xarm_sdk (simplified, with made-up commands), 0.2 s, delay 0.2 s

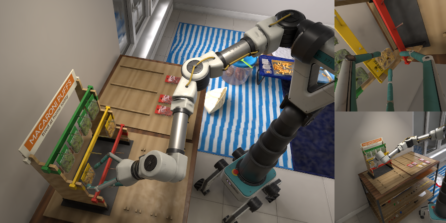R 849 -201 213, 56 -52 -65, 35 86 -38, 65, tips 0 -39 199, 34 20 200, -34 19 199. Base. Camera 844 189 1020, -37 -50 -79, -83 55 4
arm.set_servo_cartesian([849.4, -200.9, 212.5, -149.8, 41.4, 178.8])
arm.set_gripper_position(318)
arm.move_thumb(0.0, -39.0, 199.4)
arm.move_index(34.1, 19.9, 199.7)
arm.move_middle(-33.8, 19.4, 199.4)
base.move(0.0, 0.0, 0.0)

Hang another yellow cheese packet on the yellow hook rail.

arm.set_servo_cartesian([773.3, -147.0, 223.8, -153.1, 38.3, 175.6])
arm.set_gripper_position(347)
arm.move_thumb(0.0, -43.0, 199.4)
arm.move_index(37.1, 21.4, 199.7)
arm.move_middle(-37.3, 21.8, 199.4)
base.move(0.0, -0.1, 0.0)
